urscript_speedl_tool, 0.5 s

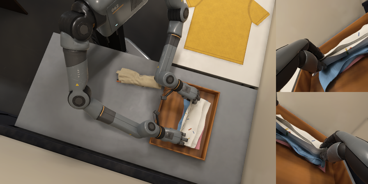R 215 1117 -4, 40 91 -7, 86 -40 -31, 0, tips 15 53 120, 25 65 125, 6 73 123, -14 64 121. L 295 1111 181, 37 91 -21, -85 42 30, 0, tips 16 -40 124, 24 -57 124, 6 -55 126, -13 -50 121. Base. Camera 1165, 0 98 20, 100 0 0

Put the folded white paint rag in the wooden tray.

speedl(in_tool([0.000, -0.003, -0.001, 0.00, 0.00, 0.00]), a=5) # right
rq_move(255) # right
set_thumb([0.000, 0.000, 0.000]) # right
set_index([0.000, 0.000, 0.000]) # right
set_middle([0.000, 0.000, 0.000]) # right
set_ring([0.000, -0.003, 0.000]) # right
speedl(in_tool([0.000, 0.005, -0.001, 0.00, 0.00, 0.00]), a=5) # left
rq_move(255) # left
set_thumb([0.000, 0.000, 0.000]) # left
set_index([0.000, 0.000, 0.000]) # left
set_middle([0.000, 0.000, 0.000]) # left
set_ring([0.000, 0.000, 0.000]) # left
set_base([0.000, 0.000, 0.000])
